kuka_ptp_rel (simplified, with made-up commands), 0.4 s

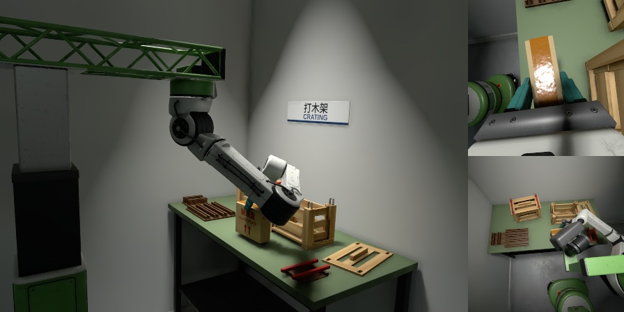R joints 62 55 -94 114 -102 78 -45, 682 133 949, -4 52 -85, 100 8 0, 54. Torso joints 494. Base. Camera -131 -1000 1355, 53 84 -14, 85 -53 3

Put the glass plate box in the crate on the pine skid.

PTP_REL {A1 -1.12, A2 1.95, A3 2.67, A4 1.66, A5 2.39, A6 1.18, A7 2.27}
GRIP(46.8)
